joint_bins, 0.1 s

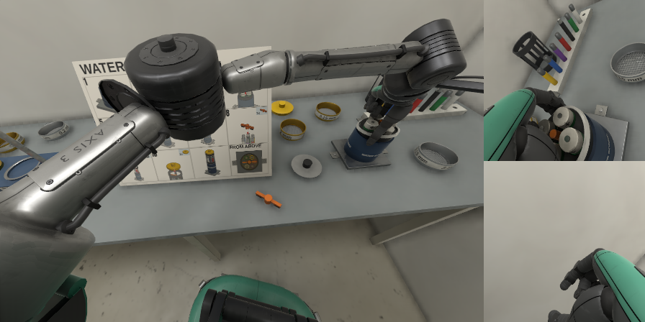R joints 147 4 -30 57 29 -110 24, 478 -96 688, 58 0 -82, 82 -1 58, 17, tips 15 24 124, 15 70 126, 6 43 74, -10 40 66, -22 39 60. L joints 110 -11 -92 62 68 -65 52, 570 -229 91, 0 1 -100, -89 46 0, 80, tips 15 0 124, 24 -95 125, 6 -95 125, -10 -41 62, -21 -40 56. Torso joints 154. Base. Head 13 38. Camera 187 19 386, 60 18 -78, 22 -97 -5

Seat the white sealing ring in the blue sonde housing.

128 128 128 128 128 128 128 47 128 128 128 128 128 128 128 128 128 128 128 128 128 128 128 129 127 128 127 128 127 129 216 128 128 128 128 128 128 128 128 128 128 128 128 128 128 128 128 128 128 128 128 128
